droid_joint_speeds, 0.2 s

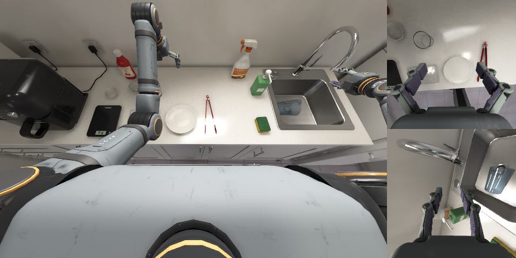R joints 2 69 65 97 -30 -137, 579 -678 272, 83 -12 -54, -55 -17 -82, 44. L joints 41 -11 84 -7 -112 2, 620 129 292, 23 -6 -97, -2 -100 6, 106. Torso joints 939. Camera 113 -3 739, 39 0 -92, 0 -100 0

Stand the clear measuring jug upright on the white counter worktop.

[0.00, -0.04, -0.02, 0.00, 0.01, -0.04, 0.58, -0.02, 0.00, -0.02, 0.00, 0.04, 0.00, 0.00, -0.003]
